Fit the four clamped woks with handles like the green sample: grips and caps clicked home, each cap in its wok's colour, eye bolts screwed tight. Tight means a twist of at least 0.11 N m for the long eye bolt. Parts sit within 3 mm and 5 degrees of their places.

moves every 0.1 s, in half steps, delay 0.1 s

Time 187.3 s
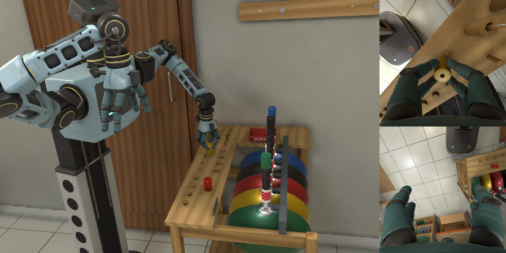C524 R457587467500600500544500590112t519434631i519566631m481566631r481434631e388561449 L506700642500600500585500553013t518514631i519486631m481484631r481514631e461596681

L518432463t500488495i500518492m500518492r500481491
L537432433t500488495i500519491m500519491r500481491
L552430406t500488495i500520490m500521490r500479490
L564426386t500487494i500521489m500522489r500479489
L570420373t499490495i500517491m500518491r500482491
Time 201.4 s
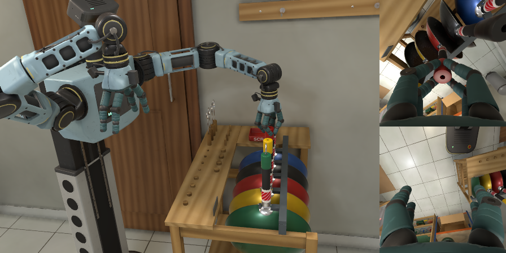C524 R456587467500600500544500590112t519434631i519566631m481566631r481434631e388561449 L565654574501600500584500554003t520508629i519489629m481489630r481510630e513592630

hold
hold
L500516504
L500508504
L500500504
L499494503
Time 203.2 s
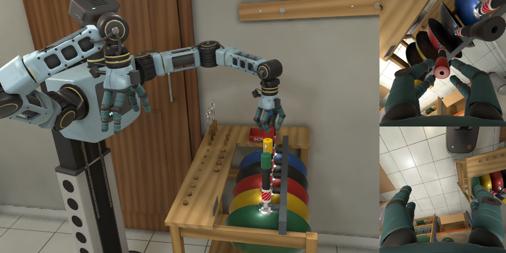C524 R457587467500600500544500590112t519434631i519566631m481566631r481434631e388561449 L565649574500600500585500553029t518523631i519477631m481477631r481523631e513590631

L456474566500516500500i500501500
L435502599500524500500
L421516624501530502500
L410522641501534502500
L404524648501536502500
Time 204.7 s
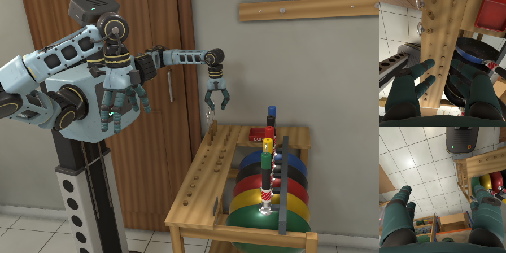C524 R457587467500600500544500590112t519434631i519566631m481566631r481434631e388561449 L517653648501600499600499492028t518522631i519478631m481478631r481522631e448603682

L446512578503520501500e421506489
L464508552503514501500
L482504526
hold
hold
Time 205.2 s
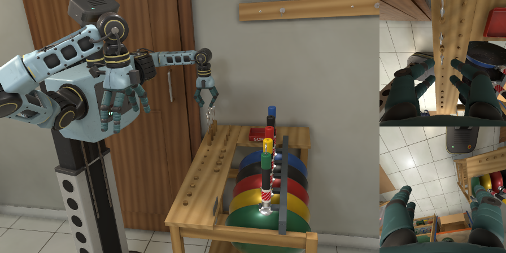C524 R457587467500600500544500590112t519434631i519566631m481566631r481434631e388561449 L507656664500600500598500478028t518522631i519478631m481478631r481522631e432604680

L498500501
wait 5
L497498497
hold
hold
hold
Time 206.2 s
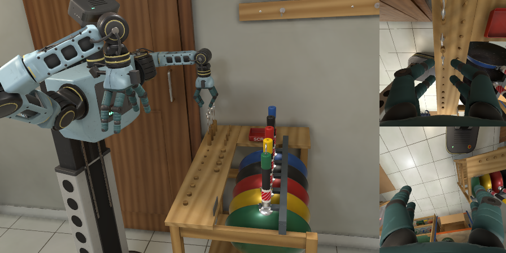C524 R457587467500600500544500590112t519434631i519566631m481566631r481434631e388561449 L507656664500600500598500478028t518522631i519478631m481478631r481522631e432604680

hold
L500514500t500495500i500505500m500504500r500495500
L498530501
L498554501t500495500i500505500m500504500r500495500
L499568503t500497500i500504500m500504500r500496500e500508500
L498566501m500502499r500497499
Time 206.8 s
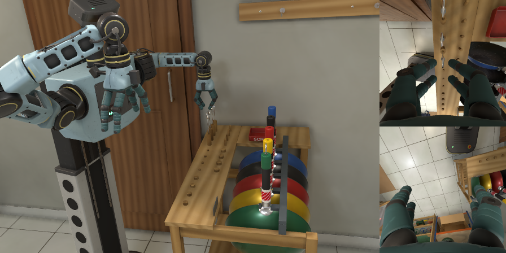C524 R457587467500600500544500590112t519434631i519566631m481566631r481434631e388561449 L507660664500600500598500478019t518517631i519482631m481481631r481518631e432604680

L498550501t500495498i500507498m500507498r500492498
Lt500498499i500502499m500502499r500498499
Lt500496499i500506498m500506499r500494498
Lt500502501i500498501m500499501r500503501
L498500501
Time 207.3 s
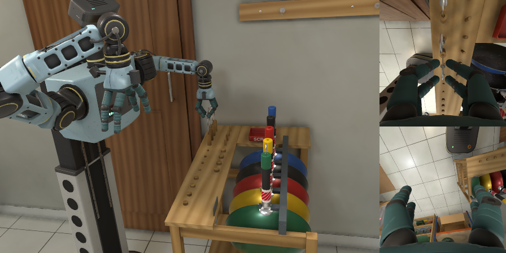C524 R457587467500600500544500590112t519434631i519566631m481566631r481434631e388561449 L507670664500600500597500478009t518513630i519488630m481486629r481512630e433605681

hold
L498500501m500499501
Lt500498500i500502500m500502500r500498500
Lm500502500r500498500
Lt500498500m500502500
Lt500497500i500502500m500502500r500498500
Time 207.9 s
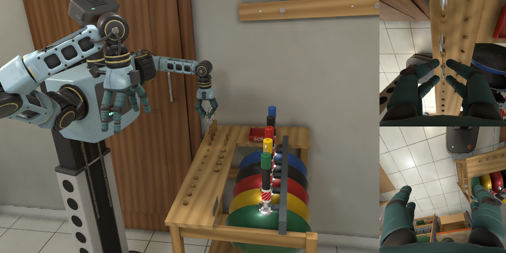C524 R457587467500600500544500590112t519434631i519566631m481566631r481434631e388561449 L507670664500600500598500478009t518513631i519487631m481487631r481513631e433605680

Lt500497500i500503500m500502500r500498500
Lt500497500m500502500r500498500
Lt500496499i500503499m500503499r500497499
Lt500496499i500503499
Li500503499m500503499r500497499
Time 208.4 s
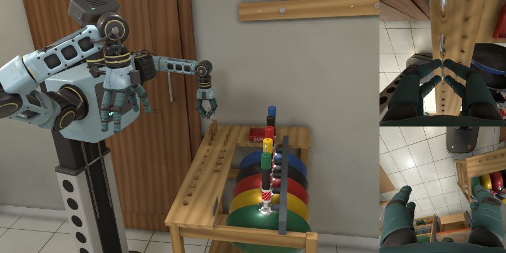C524 R457587467500600500544500590112t519434631i519566631m481566631r481434631e388561449 L507670664500600500598500478001t518508630i519491630m481490630r481511630e433605680

Lt500498500
Li500503499m500502500r500498500
Lm500502500r500498500
Lt500499499i500503499
Lt501498499i500503499r500498500
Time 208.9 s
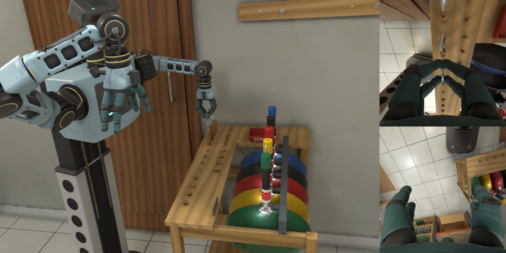C524 R457587467500600500544500590112t519434631i519566631m481566631r481434631e388561449 L507670664500600500598500478000t518506630i519493630m481492630r481509630e433605680

Lm500502499r500497499
Li500503499m500503499
L497494499r500496498
L497482499t499499500i500503499
L498462501
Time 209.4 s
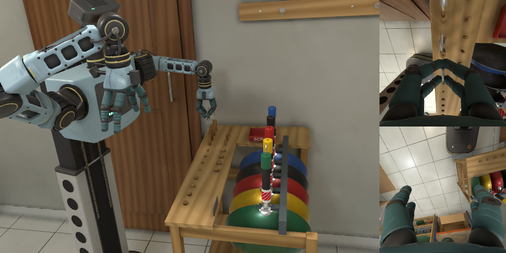C524 R457587467500600500544500590112t519434631i519566631m481566631r481434631e388561449 L507669664500600500598500478000t519505630i519495629m481492630r481508630e433605680

L498426501e496496500
L499394498e498496501
L499384492e507496502
L501394480e513484506
L506422453e529472508
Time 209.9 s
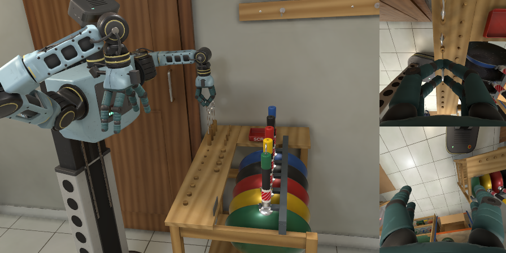C524 R457587467500600500544500590112t519434631i519566631m481566631r481434631e388561449 L507653664501600500598500478000t519505630i519496629m481492630r481508630e432604680

L509448422
L514464384t500501500i500499500
L518470356
L522470338
L522470331e646486490
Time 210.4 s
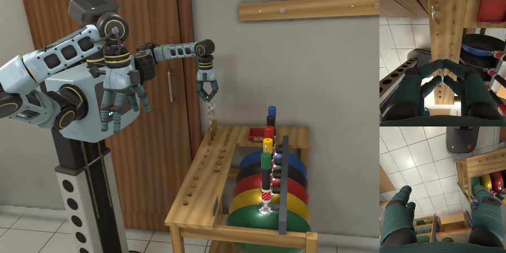C524 R457587467500600500544500590112t519434631i519566631m481566631r481434631e388561449 L510642644500600501598500478000t519506630i519495629m481492630r481508630e442599682

L523468329t500500499i500501500
L523466329i500502499
L530460330
L538454334
L549442342e653462391
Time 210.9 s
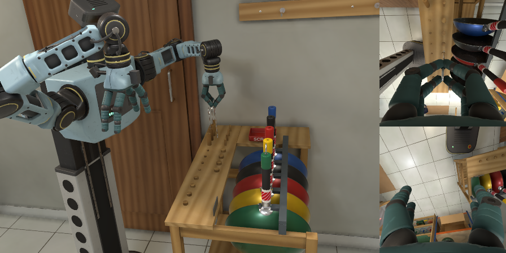C524 R457587467500600500544500590112t519434631i519566631m481566631r481434631e388561449 L516635610500600501598500478000t519506629i519495629m481492630r481508630e475595676

L560434349
L572426357
L578422361
L581418364
L582418366
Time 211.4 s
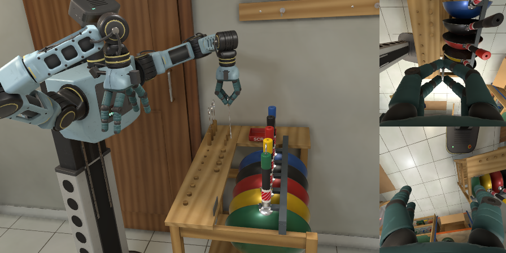C524 R457587467500600500544500590112t519434631i519566631m481566631r481434631e388561449 L530622580499600501597501478000t519506629i519495629m481492630r481508630e503587652

L576422373e542448356
L574430384e522438361
L577442404e507440371
L583456426e498454381
L583472449
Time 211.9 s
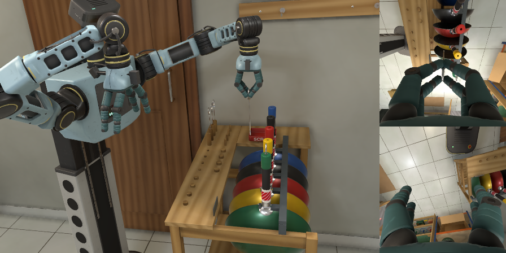C524 R457588467500600500544500590112t519434631i519566631m481566631r481434631e388561449 L546608556498600501597502478000t519506629i519495629m481492630r481508630e512576623

L579486470
L554494486
hold
hold
hold
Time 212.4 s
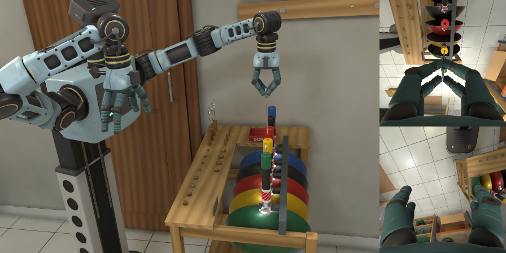C524 R457588467500600500544500590112t519434631i519566631m481566631r481434631e388561449 L558605550499600500597501478000t519506629i519495629m481492630r481508630e511572606

hold
hold
hold
L499500503
hold
L500500504
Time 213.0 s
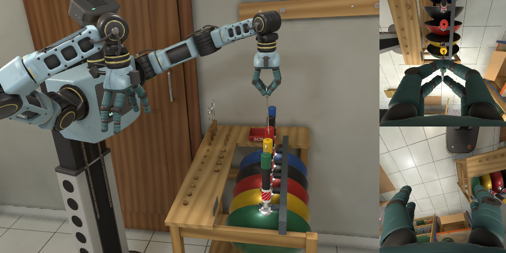C524 R457588467500600500544500590112t519434631i519566631m481566631r481434631e388561449 L558605550500600500598500478000t519506629i519495629m481492630r481508630e511572606

hold
hold
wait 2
L496502501
L496506500
L492512497
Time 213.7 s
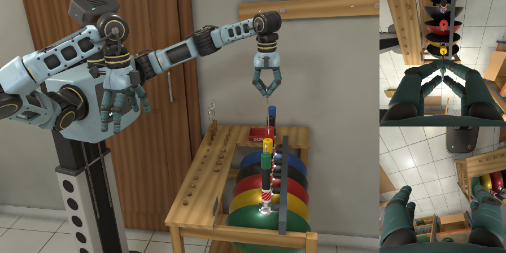C524 R457587467500600500544500590112t519434631i519566631m481566631r481434631e388561449 L558606550500600500598500478000t519506629i519495629m481492630r481508630e511573606

L492516495
L492516495
L493514494
L495510498
L496508500
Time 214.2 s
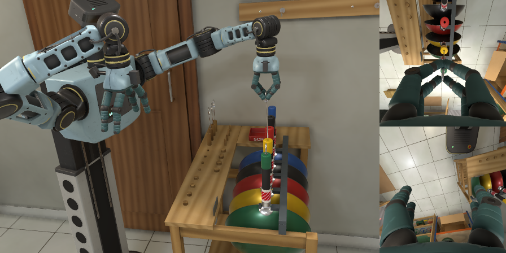C524 R457587467500600500544500590112t519434631i519566631m481566631r481434631e388561449 L557609549500600500598500478000t519506629i519495629m481492630r481508630e511574607

L497506503
L497506503
L497506503
hold
L499502503
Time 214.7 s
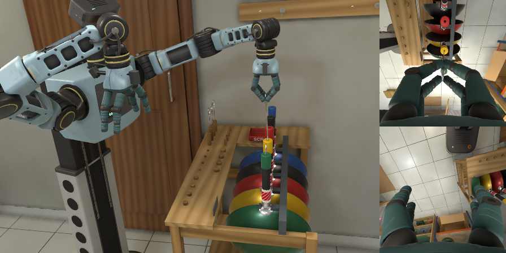C524 R457587467500600500544500590112t519434631i519566631m481566631r481434631e388561449 L557610549500600500598500478000t519506629i519495629m481492630r481508630e512574607

hold
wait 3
L499504503
L503510503499500503500
L508524503500500504500
L514536503500500506500
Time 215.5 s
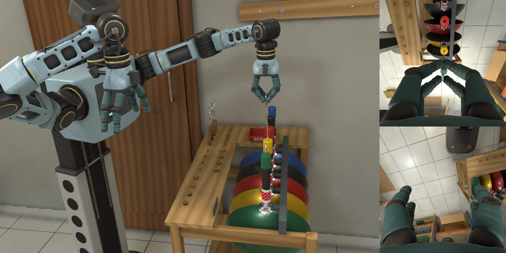C524 R457587467500600500544500590112t519434631i519566631m481566631r481434631e388561449 L557611549500600500598500478000t519506629i519495629m481492630r481508630e512575607

L514552503
L510564503500500504500
L501582504
L494596502
L493604503
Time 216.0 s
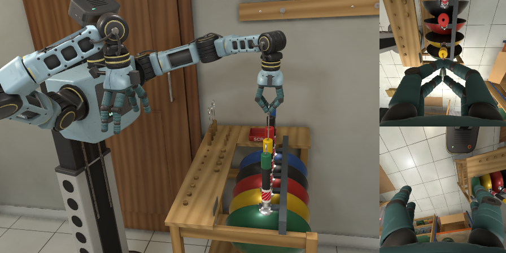C524 R457588467500600500544500590112t519434631i519566631m481566631r481434631e388561449 L560622549496600500597504478000t519506629i519495629m481492630r481508630e513580607

L493604503
L493584503
L494560502
L496536501
L498520501
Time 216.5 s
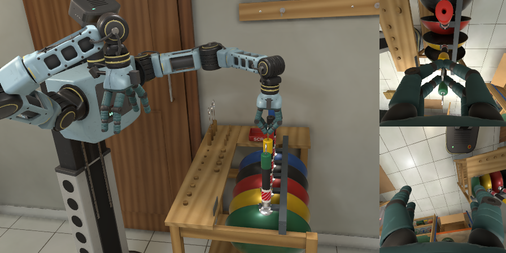C524 R457587467500600500544500590112t519434631i519566631m481566631r481434631e388561449 L559641549496600500597504478000t519506629i519495629m481492630r481508630e515588610

L499510503
hold
hold
L497500499499524496500t500502501i500498501m500502499r500499500
L497500497499550492500t500496498i500507497m500511495r500491496
